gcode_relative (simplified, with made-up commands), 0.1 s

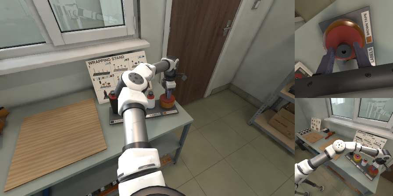R 907 14 108, 0 -2 -100, -94 -34 0, 41. Base. Camera 252 17 659, 72 15 -67, 20 -98 0

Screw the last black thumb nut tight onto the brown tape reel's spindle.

G91 G1 X0.0 Y0.0 Z0.0 A0.0 B0.2 C8.7 S40.8
